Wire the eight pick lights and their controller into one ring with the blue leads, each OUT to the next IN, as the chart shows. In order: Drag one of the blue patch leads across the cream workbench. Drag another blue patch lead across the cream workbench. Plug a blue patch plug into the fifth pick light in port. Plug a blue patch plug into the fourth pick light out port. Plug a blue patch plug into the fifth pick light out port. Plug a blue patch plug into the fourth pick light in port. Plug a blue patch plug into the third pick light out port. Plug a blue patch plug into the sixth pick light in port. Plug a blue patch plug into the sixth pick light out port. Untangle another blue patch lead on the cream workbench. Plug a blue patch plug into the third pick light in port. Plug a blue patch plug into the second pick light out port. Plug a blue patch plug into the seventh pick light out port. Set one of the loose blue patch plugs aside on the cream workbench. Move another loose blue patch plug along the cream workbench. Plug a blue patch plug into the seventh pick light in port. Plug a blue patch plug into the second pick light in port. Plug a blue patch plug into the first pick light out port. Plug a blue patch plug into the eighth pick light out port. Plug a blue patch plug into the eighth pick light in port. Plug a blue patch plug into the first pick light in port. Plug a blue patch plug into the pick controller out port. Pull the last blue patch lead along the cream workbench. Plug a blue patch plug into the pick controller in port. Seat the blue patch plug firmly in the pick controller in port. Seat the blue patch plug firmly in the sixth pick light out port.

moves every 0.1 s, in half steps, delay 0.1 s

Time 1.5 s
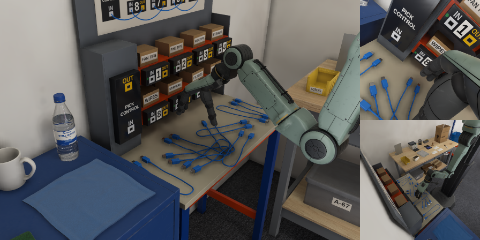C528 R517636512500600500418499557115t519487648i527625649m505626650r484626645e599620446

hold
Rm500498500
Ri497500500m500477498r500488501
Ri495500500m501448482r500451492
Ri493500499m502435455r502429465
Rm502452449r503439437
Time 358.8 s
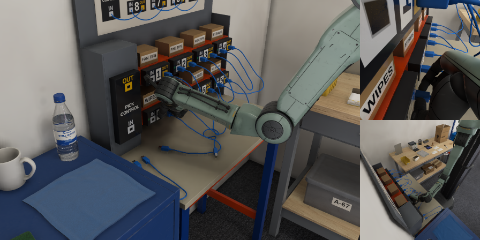C528 R491651543462585537571500571005t520539628i524572632m508554576r486552567e570613460

R496462445t501495500i499507499m500499506r500498505
R487476424500498500500i500506499m500498509r500497508
R488492418500490500500t502499501i500503500m500498509r500497508
R501502432501480498500m499500507r500499507
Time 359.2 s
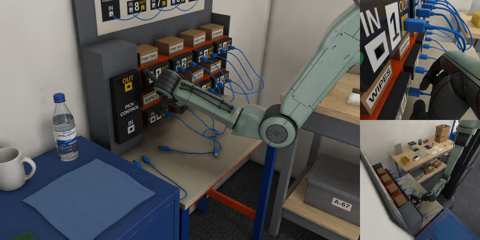C528 R489644530461585537569501572012t521534628i523578630m508552583r486549573e573615455

R519504458501470498500m499500505
R530504473498464499500r500500503
R533502476498464499500m500500502
R533502476500464500500i500499500
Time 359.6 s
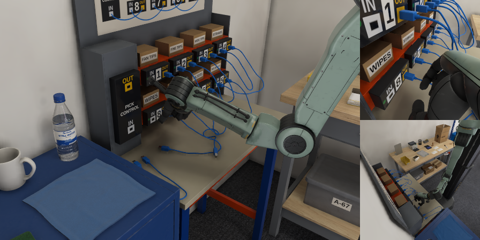C528 R493644520455585527551500586012t522534629i524579631m507552589r486548579e587619450

R530504473500464500500
R530504473500464500500
R531504477499464502500
R530504479499464502500
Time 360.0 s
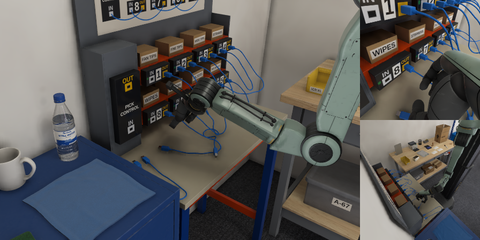C528 R500645514450585513525500597012t522534629i524578631m508552589r486548579e603621444

R531506483500464500500
R530508487500464500500
R528508489500464500500
R527508491502464501500
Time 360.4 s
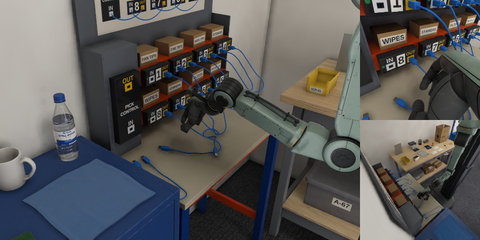C528 R507646509448586499497500600012t522534629i524578631m508552589r486548579e614621439

R529510491502464501500
R529510493500464500500
R526508495500464500500
R524508494500464500500
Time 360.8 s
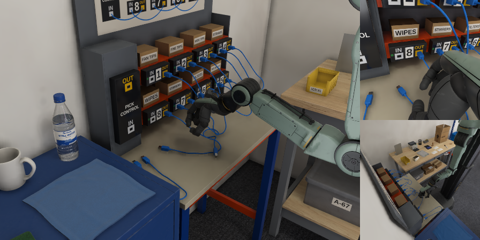C528 R513648507451586485470499595012t522534629i524578631m508552589r486548579e618620433

R525510492500464500500
R527510491500464500500
R530508489500464500500
R530510489500464500500
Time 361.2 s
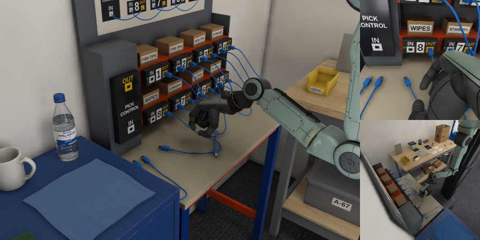C528 R519650504457586473445499583012t522534629i524578631m508552589r486548579e615620431

R528512495501464498500
R526514503501466498500
R525516509498468499500
R523520514498468499500
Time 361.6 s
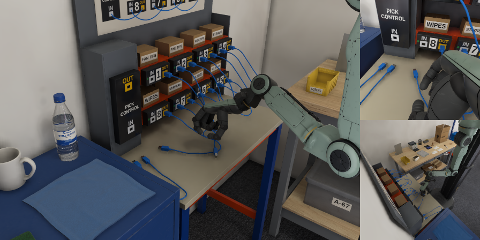C528 R525653503466586463425499566012t522534629i524578631m508552589r486548579e611621435

R524522521501468498500
R523524523501470498500
R523524523501470498500
R523524523501470498500
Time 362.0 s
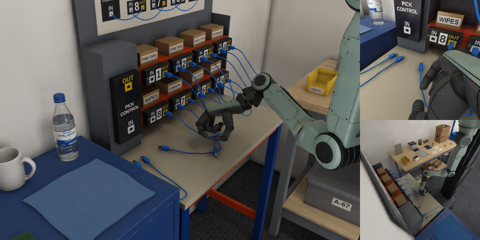C528 R531658507476586456411499546012t522534629i524578631m508552589r486548579e605621445

R521524522501472498500
R521524522501472498500
R523524523501470498500
R520520520501472498500
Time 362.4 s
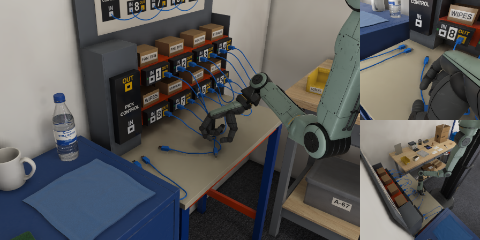C528 R537664512487587452403499525012t522534629i524578631m508552589r486548579e602620456

R516516517500478500500
R511512511500486500500
hold
R500500500501498498500
